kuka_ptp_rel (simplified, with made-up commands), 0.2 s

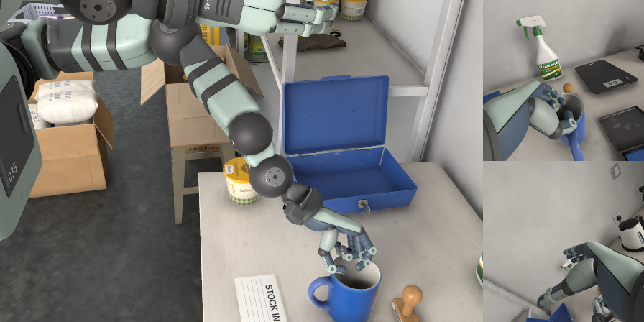R joints 151 44 81 121 66 20 74, 504 -104 546, 66 75 -9, 73 -66 -17, 81, tips 13 -10 103, 18 89 104, 3 90 105, -11 90 102. L joints 100 0 57 72 27 20 6, 628 -111 100, 13 -57 -81, -98 -18 -4, 6, tips 15 -26 91, 15 -53 92, 5 -36 61, -8 -34 55. Torso joints 737. Camera 402 -621 680, 8 82 -57, 100 -9 1

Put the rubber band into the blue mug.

R: PTP_REL {A1 0.02, A2 -0.06, A3 0.01, A4 0.01, A5 0.03, A6 0.00, A7 0.06}
L: PTP_REL {A1 1.22, A2 2.99, A3 0.96, A4 4.77, A5 -1.29, A6 2.45, A7 1.68}
L: GRIP(18.1)
L: SET_thumb({thumb_x -0.6, thumb_y 6.4, thumb_z 0.0})
L: SET_index({index_x -0.5, index_y -6.8, index_z -0.5})
